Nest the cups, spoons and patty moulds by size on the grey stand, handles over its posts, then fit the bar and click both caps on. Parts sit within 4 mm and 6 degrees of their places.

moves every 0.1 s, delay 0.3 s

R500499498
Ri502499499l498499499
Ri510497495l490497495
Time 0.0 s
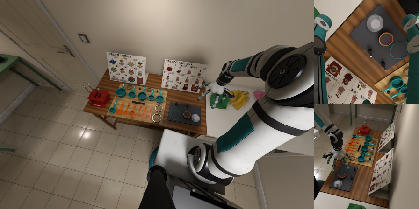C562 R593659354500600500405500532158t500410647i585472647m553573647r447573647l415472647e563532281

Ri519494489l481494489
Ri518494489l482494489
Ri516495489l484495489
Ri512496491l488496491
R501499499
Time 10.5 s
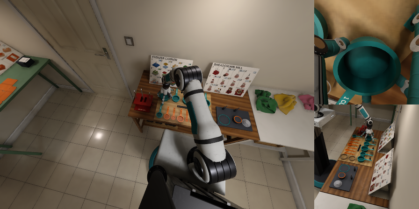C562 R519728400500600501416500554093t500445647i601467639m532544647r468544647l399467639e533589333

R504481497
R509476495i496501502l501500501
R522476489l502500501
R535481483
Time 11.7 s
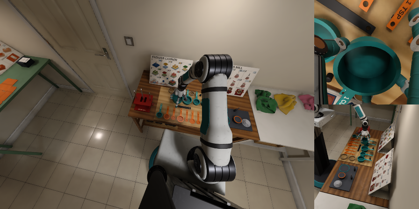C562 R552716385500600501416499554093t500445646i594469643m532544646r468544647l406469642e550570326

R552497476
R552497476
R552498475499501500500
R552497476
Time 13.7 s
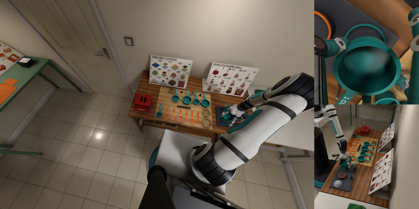C562 R655714338499600500416499555093t500445646i594469643m532544646r468544647l406469642e608569299

hold
hold
hold
hold
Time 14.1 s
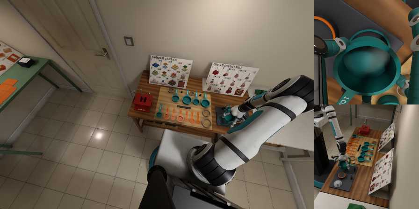C562 R658716337500600500416500555093t500445646i594469643m532544646r468544647l406469642e610571298

R498499500
hold
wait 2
R498499499
R497500499
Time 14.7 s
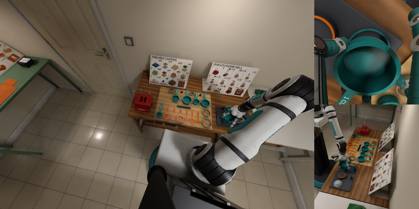C562 R657715337500600500416500555093t500445646i594469643m532544646r468544647l406469642e610571299

R496501499
R497501499500499500500
R498502499
R499504499
R499507499
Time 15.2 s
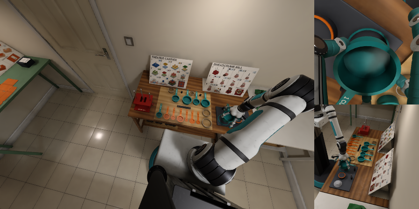C562 R656716337500600500416500555093t500445646i594469643m532544646r468544647l406469642e610571299

R499508499
R499510499
R500511500
R500511500m498495500r501496499l501501501
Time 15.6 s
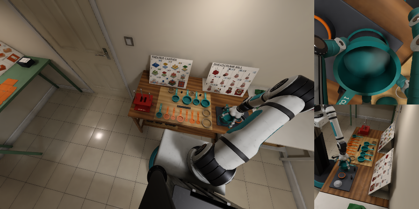C562 R656718337500600500416500554093t500445646i594469643m532544646r468544647l406469642e611572300

R499510499
R499509499
R499507499
R499505499
